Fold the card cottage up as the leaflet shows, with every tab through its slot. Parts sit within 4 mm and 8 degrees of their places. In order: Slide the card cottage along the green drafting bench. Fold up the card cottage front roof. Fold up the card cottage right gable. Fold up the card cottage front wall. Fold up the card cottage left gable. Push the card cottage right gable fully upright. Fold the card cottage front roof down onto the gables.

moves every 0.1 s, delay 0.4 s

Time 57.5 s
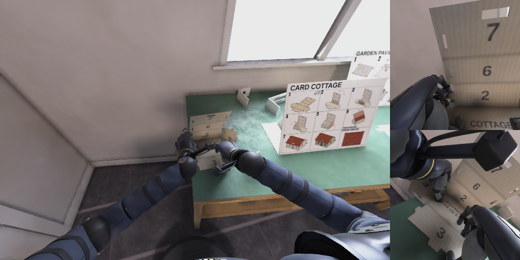C548 R526644338495599515467484593037t514510611i515581612m506543574r490540566l478539560e605612267 L498643361534577554552533421030t516484607i516421608m506457575r490460566l478461559e430623267 E490549

Lm501500499
Rt504505501
R500507504t504506501
R500505504504499502500e505497495 Lt498504499
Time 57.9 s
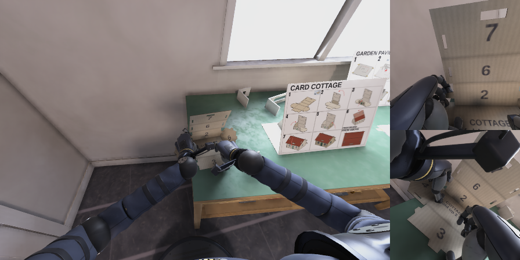C548 R525644339495599515467484593037t514511611i515581612m506543574r490540566l478539560e604612268 L498643361534577554552533421030t515484607i516421608m506456574r490460566l478461559e430623267 E490549

R501502503507498503500
R502500501510499504500t504507500 Lt499504498
R501498500512500505500t503507500 Lt499503498
R501496501512500505500
R500494501509500503500t502507499 Lm499500501
R500494502503500501500t500502499
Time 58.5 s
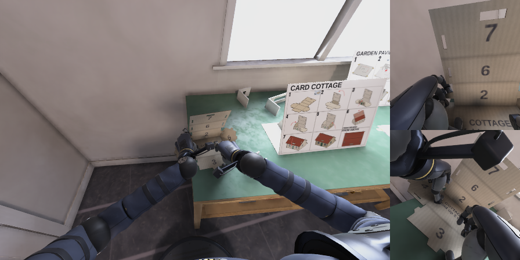C548 R526644339493598521466478591037t516510612i515581612m506543574r490540566l478539560e607611266 L498643361534577554552533421031t515485607i516421608m507456574r490460566l478461559e430623267 E490549

R500493503498500500500t498497499
R500493505493500498500t498496500
R499495505491500497500t498496500 Lt499502498
R499497504494500497500t499498500
